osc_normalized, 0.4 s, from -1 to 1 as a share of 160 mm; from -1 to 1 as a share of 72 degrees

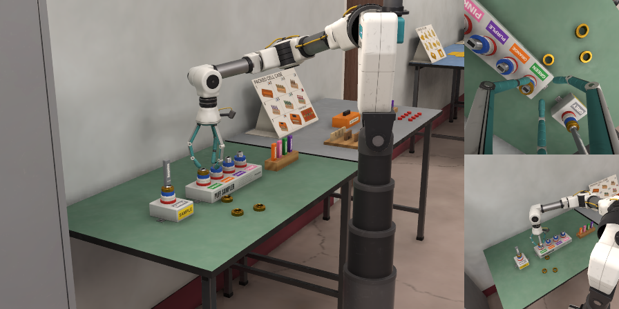R 537 -220 132, 1 0 -100, 20 98 0, 58, tips 0 -36 199, 30 17 199, -30 18 200. Base. Camera 182 1844 795, 13 -95 -29, -99 -13 -2

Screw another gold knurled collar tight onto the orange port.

[-0.151, 0.176, -0.104, -0.002, -0.005, 0.222, 0.34, 0.000, 0.000, 0.000, 0.000, 0.000, 0.000, 0.000, 0.000, 0.000, 0.000, 0.000, 0.000]
